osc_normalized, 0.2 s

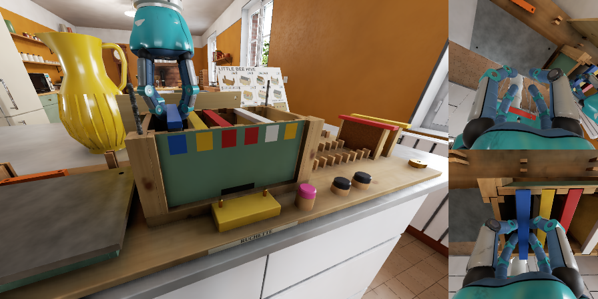R 443 -25 159, 0 0 -100, -70 -72 0, 22, tips 0 -17 122, 18 0 122, 0 18 123, -18 0 123. L 409 167 260, 1 0 -100, 97 -22 1, 30, tips 0 22 123, 22 0 123, 0 -22 123, -22 0 123. Base. Head -17 24. Camera 165 -27 208, 87 -27 -41, -30 -96 0

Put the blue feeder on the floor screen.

[0.000, -0.001, -0.031, 0.000, 0.000, 0.000, 0.88, 0.000, 0.000, 0.000, 0.000, 0.000, 0.000, 0.000, 0.000, 0.000, 0.000, 0.000, 0.000, 0.000, 0.000, 0.000, 0.000, 0.000, 0.000, 0.52, 0.000, 0.000, 0.000, 0.000, 0.000, 0.000, 0.000, 0.000, 0.000, 0.000, 0.000, 0.000, 0.000, 0.000, 0.000, 0.000, 0.000]
